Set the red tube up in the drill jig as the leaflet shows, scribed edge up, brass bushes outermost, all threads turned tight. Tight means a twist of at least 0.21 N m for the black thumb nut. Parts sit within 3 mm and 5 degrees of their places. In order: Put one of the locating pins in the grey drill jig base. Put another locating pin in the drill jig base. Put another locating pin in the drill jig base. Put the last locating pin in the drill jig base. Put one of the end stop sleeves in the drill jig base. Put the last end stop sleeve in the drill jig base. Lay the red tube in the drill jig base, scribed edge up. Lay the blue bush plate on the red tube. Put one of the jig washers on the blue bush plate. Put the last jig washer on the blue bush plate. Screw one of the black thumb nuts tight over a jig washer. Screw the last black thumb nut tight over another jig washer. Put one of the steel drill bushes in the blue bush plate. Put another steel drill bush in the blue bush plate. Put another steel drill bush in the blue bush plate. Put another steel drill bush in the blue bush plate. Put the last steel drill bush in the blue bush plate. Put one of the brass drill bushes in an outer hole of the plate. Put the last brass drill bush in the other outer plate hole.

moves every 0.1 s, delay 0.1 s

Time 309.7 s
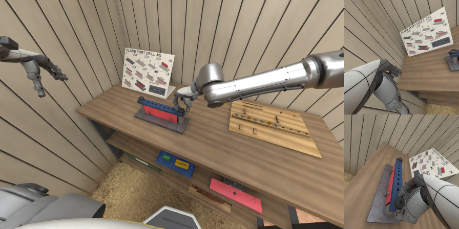C544 R513598362501600499430501571030t515527634i525572636m507574636r489544571e606521306 L386558353500600500511500401104t509510633i525388635m506387635r489387631e350563271

Rt501505500i500495500m500494500
Rt500501500i500494500m500494500
R501499498i500499500m500495500
R501499498t501512497i499494498m500495498r500500499
Rt503525493i498488496m499490495r500500497
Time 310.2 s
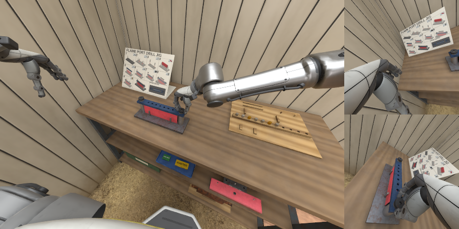C544 R513598362501600499430501571025t515528634i526569636m507569636r489544571e606521306 L386558353500600500511500401104t509510633i525388635m506387635r489387631e350563271

Rt504535487i498483494m499485492
R501499498500501500500t504533488r500500497
R500498498500509500500t504533488i497482494m499485493r500500497
R500498498500519500500t503533488r500500497
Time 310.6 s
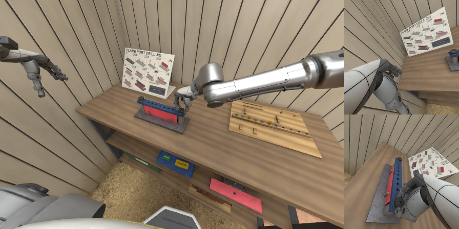C544 R513598362501600499434501575022t515530634i526569636m506568635r489544567e606521306 L386558353500600500511500401104t509510633i525388635m506387635r489387631e350563271

R500499498500524500500t503533488r500500497
R500499498500525500500t503533487i497481493r500501497e490503507
R500499498501524500500t503533487r500501497
R500499498501525500500t503532487r500501497
